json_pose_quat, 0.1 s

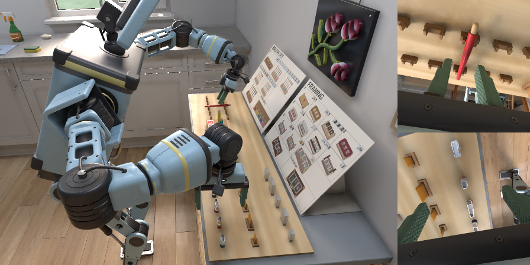R 411 -438 958, 0 1 -100, -100 1 0, 110. L 514 269 909, -42 0 -91, -1 -100 0, 36. Base. Camera 318 -989 1559, 6 83 -55, 100 -9 -2
{"right": {"position": [0.411, -0.438, 0.958], "rotation": [0.003, -0.703, 0.711, 0.006], "gripper": 0.110}, "left": {"position": [0.514, 0.269, 0.909], "rotation": [0.001, 0.977, -0.004, -0.215], "gripper": 0.036}, "base": [0.000, 0.000, 0.000]}

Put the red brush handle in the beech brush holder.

{"left": {"position": [0.514, 0.269, 0.890]}}
